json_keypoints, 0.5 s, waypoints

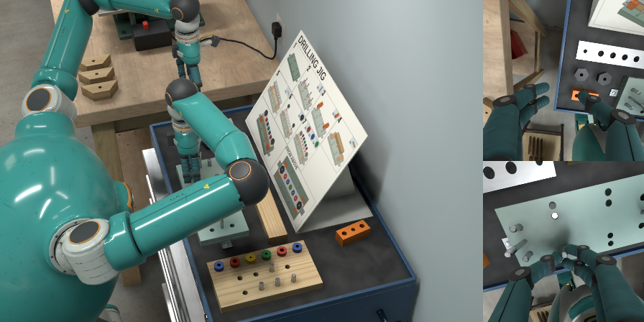R 347 21 54, 1 -10 -100, -26 -96 9, 0, tips 0 -10 145, 12 10 147, -12 4 145. L 434 269 127, 1 0 -100, 0 -100 0, 43, tips 0 31 145, 12 -29 147, -12 -29 147. Base. Camera 9 -1226 1313, 25 68 -69, 93 -36 -2
{"right": {"points": [346.1, 32.7, 173.5, 349.4, 30.5, 53.1, 344.2, 11.3, 55.0], "thumb": [0.0, -9.5, 144.9], "index": [11.5, 10.2, 146.9], "middle": [-11.5, 4.3, 144.8]}, "left": {"points": [432.8, 268.3, 246.6, 433.9, 237.4, 126.5, 433.8, 300.3, 126.7], "thumb": [0.0, 30.6, 145.4], "index": [11.5, -29.3, 146.7], "middle": [-11.5, -29.3, 146.7]}, "base": [0.0, 0.0, 0.000]}

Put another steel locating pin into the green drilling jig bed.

{"right": {"points": [346.1, 32.2, 161.6, 349.4, 29.9, 41.2, 344.1, 10.7, 43.1], "thumb": [0.0, -6.0, 143.6], "index": [11.5, 4.3, 144.8], "middle": [-11.5, 4.7, 145.5]}, "left": {"points": [432.9, 268.4, 246.8, 434.0, 237.3, 126.6, 433.9, 300.6, 126.9], "thumb": [0.0, 31.3, 145.6], "index": [11.5, -29.7, 146.8], "middle": [-11.5, -29.7, 146.8]}, "base": [-0.1, 0.2, 0.000]}
